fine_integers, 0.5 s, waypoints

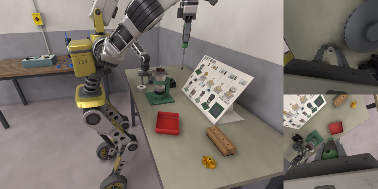R 374 -314 449, -1 0 -100, -50 -87 0, 32. L 370 194 13, 0 0 -100, 91 -42 0, 38. Base. Camera -27 -910 565, 27 83 -49, 95 -32 -2
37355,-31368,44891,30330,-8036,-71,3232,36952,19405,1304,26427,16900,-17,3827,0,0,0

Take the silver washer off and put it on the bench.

37328,-31388,44904,30329,-8033,-71,2266,36990,19397,8393,26417,16910,-24,3827,-17,-3,2
